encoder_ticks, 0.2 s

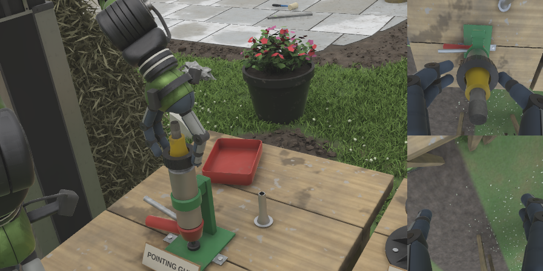R joints 18 43 34 -4 -112 -7, 611 -400 225, 8 -2 -100, 98 -20 8, 126, tips 0 -75 146, 12 74 147, -12 74 147. L joints -37 12 83 -26 -66 -136, 516 -54 226, -2 1 -100, 100 4 -2, 63, tips 0 41 145, 12 -39 146, -12 -40 147. Torso joints 834. Camera 1039 -525 640, -61 63 -48, 75 65 -11
2251,2536,2440,2000,772,1973,126,0,-75,146,12,74,147,-12,74,147,1625,2185,2995,1750,1301,498,63,0,41,145,12,-39,146,-12,-40,147,834

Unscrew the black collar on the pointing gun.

2251,2536,2439,2000,773,1973,126,0,-75,146,12,74,147,-12,74,147,1660,2159,3030,1927,1397,185,58,0,41,146,12,-34,146,-12,-35,147,834
